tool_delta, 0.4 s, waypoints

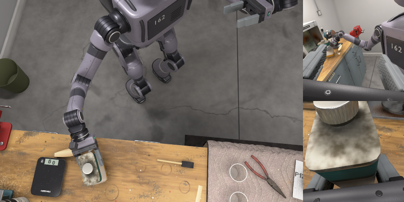R -242 993 41, 29 51 -81, -94 0 -33, 63. L 297 727 553, -95 7 -29, -24 42 88, 94. Camera 1096, 0 95 30, 100 0 0

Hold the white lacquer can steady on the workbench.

R532500480500501500482 L500501500
